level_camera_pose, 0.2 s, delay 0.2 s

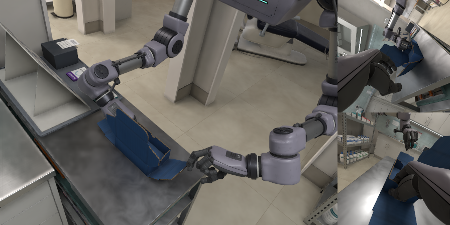R -33 673 602, 33 94 2, 69 -23 -69, 0, tips 15 41 123, 21 53 126, 5 54 125, -12 43 55, -28 40 50. L 171 589 393, -57 81 -13, 73 44 -52, 37, tips 15 -21 124, 23 -73 125, 5 -73 125, -11 -40 66, -27 -38 59. Base. Camera 697, 10 68 73, 99 -15 0
R492668400533594502569477431000t500500500i500500500m500500500r500500500l500500500 L543647348443581487573544448037t500500500i500500500m500500500r500500500l500500500 B500500500

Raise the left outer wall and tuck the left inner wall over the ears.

R492670401534594503569477431000t501511496i499492497m500493496 L544660348441580488573546449037
